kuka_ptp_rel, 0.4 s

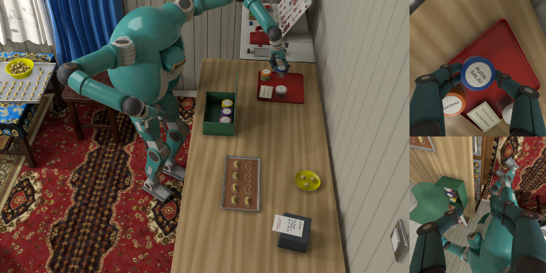R joints 108 114 -105 106 142 -78 145, 335 -380 252, -3 61 -79, -79 -50 -35, 52, tips 0 -35 146, 12 34 147, -12 34 147. L joints 79 81 -86 90 -98 61 17, 521 454 67, 20 15 -97, 95 -25 16, 52, tips 0 35 145, 12 -35 146, -12 -34 147. Torso joints 474. Base. Camera 1277 -1428 1573, -39 58 -71, 83 55 0

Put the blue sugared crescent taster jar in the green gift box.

R: PTP_REL {A1 -0.24, A2 -0.34, A3 -0.27, A4 -0.14, A5 0.04, A6 0.21, A7 -0.12}
R: GRIP(52.2)
L: PTP_REL {A1 6.86, A2 4.72, A3 0.80, A4 5.14, A5 4.43, A6 7.09, A7 -1.85}
L: GRIP(36.9)
SET_torso({t1 1.1})
